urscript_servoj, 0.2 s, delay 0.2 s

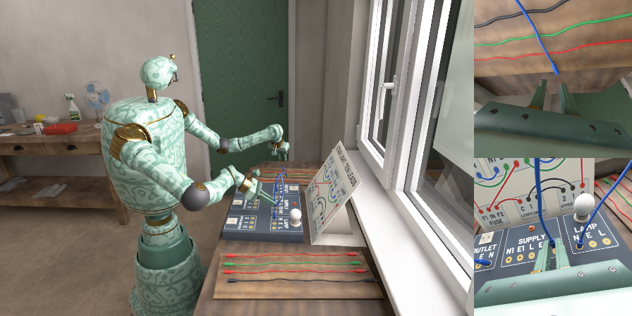R joints 69 24 -94 104 33 -94 -59, 560 -66 92, 82 0 -57, 1 -100 0, 11. L joints 45 19 -5 74 37 -120 99, 592 436 81, 19 40 -90, -90 44 0, 25. Torso joints 315. Base. Camera 623 -1115 717, -17 91 -37, 98 16 -7
servoj([1.2085, 0.4232, -1.6481, 1.8100, 0.5711, -1.6480, -1.0269]) # right
rq_move(230) # right
servoj([0.7856, 0.3311, -0.0881, 1.2862, 0.6378, -2.0883, 1.7200]) # left
rq_move(196) # left
set_torso([0.315])
set_base([0.000, 0.000, 0.0000])

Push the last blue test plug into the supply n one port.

servoj([1.2317, 0.4238, -1.6177, 1.8017, 0.7047, -1.6360, -1.0860]) # right
rq_move(254) # right
servoj([0.7340, 0.3623, -0.2442, 1.1636, 0.4286, -1.7881, 1.7675]) # left
rq_move(173) # left
set_base([0.000, 0.000, -0.0003])
